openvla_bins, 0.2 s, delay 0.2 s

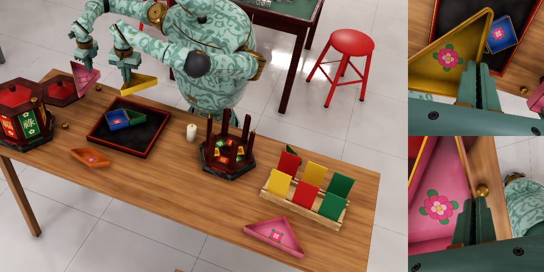R -510 -303 1901, -6 68 74, 42 -65 63, 3. L -294 -219 1634, -4 68 73, -97 -21 13, 3. Base. Camera 1335, 5 -68 -73

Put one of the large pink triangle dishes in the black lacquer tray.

128 128 128 128 128 128 0 128 128 128 128 128 128 0 128 122 122
